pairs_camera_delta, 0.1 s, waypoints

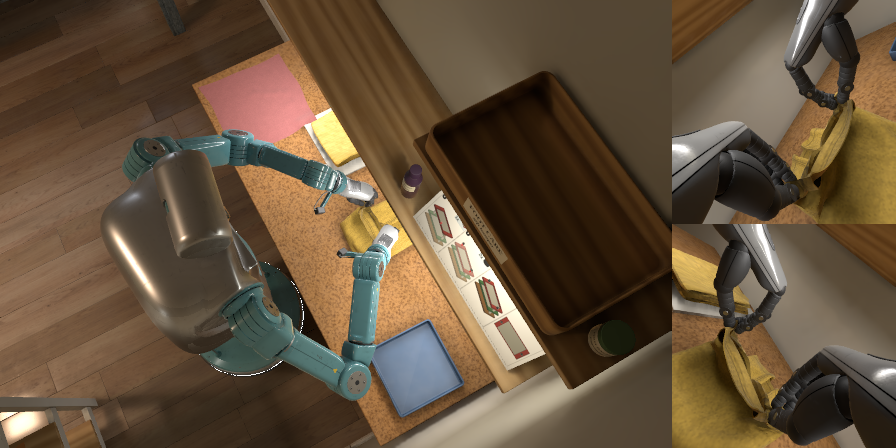R 141 53 1629, 7 19 98, 55 -83 12, 0, tips 15 43 122, 19 58 125, 4 58 125. L 80 -61 1666, 14 30 94, -99 4 14, 0, tips 15 -43 122, 19 -58 125, 4 -55 124. Base. Camera 1698, -1 -30 -95

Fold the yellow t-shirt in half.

R: position x=+30 y=-7 z=+29 rotation rx=-2.2 ry=-1.0 rz=+1.8 grip=-1 thumb thumb_x=+3 thumb_y=+21 thumb_z=-10 index index_x=+0 index_y=-17 index_z=-7 middle middle_x=+1 middle_y=-8 middle_z=-4 | L: position x=+30 y=-6 z=+28 rotation rx=-0.1 ry=-2.6 rz=-0.3 thumb thumb_x=+3 thumb_y=-22 thumb_z=-11 index index_x=+0 index_y=+19 index_z=-8 middle middle_x=+1 middle_y=+6 middle_z=-3
